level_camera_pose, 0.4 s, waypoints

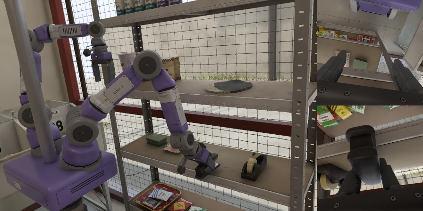R 147 541 984, 46 75 48, -73 0 69, 39. L -268 167 1190, 0 100 0, -78 0 62, 94. Camera 1345, -3 26 97, 99 11 0
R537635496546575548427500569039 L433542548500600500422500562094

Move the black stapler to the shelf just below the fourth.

R552637513546574548427500569030
